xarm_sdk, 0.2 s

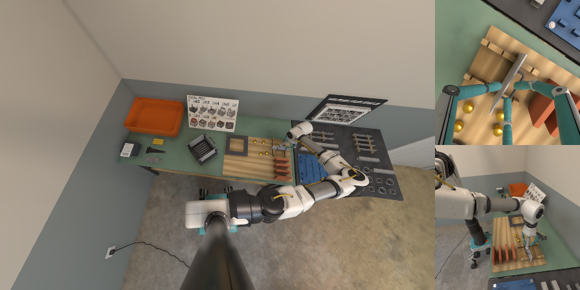R 442 -567 900, 3 0 -100, -98 17 -3, 25, tips 0 -19 199, 17 10 199, -17 10 199. Base. Camera 34 -17 1975, 39 -2 -92, -7 -100 -1
arm.set_servo_cartesian([442.1, -566.8, 899.8, -178.2, 0.1, -99.8])
arm.set_gripper_position(124)
arm.move_thumb(0.0, -18.7, 199.0)
arm.move_index(16.8, 9.7, 199.3)
arm.move_middle(-16.8, 9.7, 199.4)
base.move(0.0, 0.0, 0.0)

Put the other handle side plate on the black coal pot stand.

arm.set_servo_cartesian([442.0, -567.1, 874.3, -177.7, 0.2, -99.9])
arm.set_gripper_position(127)
arm.move_thumb(0.0, -18.8, 199.0)
arm.move_index(16.1, 9.3, 199.4)
arm.move_middle(-16.6, 9.5, 199.7)
base.move(0.1, 0.0, 0.0)
